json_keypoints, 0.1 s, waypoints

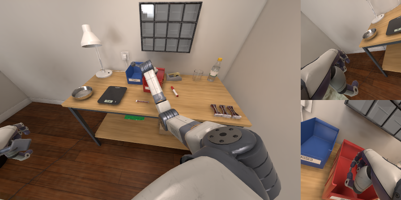R 687 -489 858, 29 -15 -95, 48 -83 28, 7, tips 17 31 106, 18 62 108, 6 45 62, -10 43 56, -22 42 51. L 515 190 909, 34 -2 -94, -94 6 -34, 39, tips 15 -10 115, 15 -84 117, 6 -43 74, -10 -40 66, -21 -39 60. Head -38 42. Camera 116 -52 1262, 59 -46 -67, -62 -79 0
{"right": {"points": [652.4, -470.7, 972.0, 680.2, -477.6, 854.7, 693.2, -500.1, 862.2], "thumb": [17.4, 31.4, 106.2], "index": [18.0, 62.3, 108.0], "middle": [6.3, 44.6, 62.4], "ring": [-10.3, 43.0, 56.2], "little": [-21.9, 41.6, 51.4]}, "left": {"points": [474.0, 193.0, 1021.3, 487.0, 192.2, 898.4, 542.6, 188.4, 918.6], "thumb": [14.7, -9.6, 115.4], "index": [14.8, -84.4, 116.5], "middle": [5.7, -43.2, 74.1], "ring": [-9.6, -40.3, 66.1], "little": [-21.2, -38.9, 59.9]}, "head": [-0.663, 0.734]}

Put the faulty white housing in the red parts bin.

{"right": {"points": [694.6, -517.8, 922.7, 722.9, -525.5, 805.9, 732.4, -542.4, 811.0], "thumb": [17.7, 36.3, 103.6], "index": [19.2, 57.1, 105.4], "ring": [-10.4, 43.3, 56.1], "little": [-21.2, 40.8, 52.1]}, "left": {"points": [474.5, 192.2, 1020.8, 487.6, 191.6, 897.9, 543.0, 188.7, 918.0], "thumb": [14.6, -9.6, 115.4], "index": [15.0, -84.5, 116.9], "middle": [5.7, -43.2, 74.2], "ring": [-9.7, -40.2, 66.2], "little": [-21.0, -38.9, 60.0]}, "head": [-0.673, 0.738]}
